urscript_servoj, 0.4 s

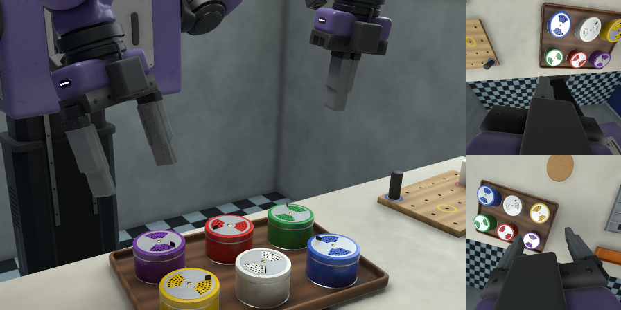R joints 137 47 48 120 84 67 -149, 487 -156 184, 30 14 -94, 24 -97 -6, 85. L joints 140 28 39 94 -14 -85 40, 508 162 218, -9 -10 -99, -34 -93 12, 0. Torso joints 689. Camera 947 -418 389, -71 62 -34, 66 76 2
servoj([2.3931, 0.8212, 0.8464, 2.0965, 1.4734, 1.1755, -2.5988]) # right
rq_move(24) # right
servoj([2.4417, 0.4894, 0.6815, 1.6366, -0.2357, -1.4921, 0.7007]) # left
rq_move(255) # left
set_torso([0.689])

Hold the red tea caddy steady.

servoj([2.2395, 0.6818, 0.8811, 2.3463, 0.8607, 0.8725, -1.9518]) # right
servoj([2.2019, 0.3247, 0.8676, 1.5484, -0.2197, -1.4179, 0.4696]) # left
rq_move(254) # left
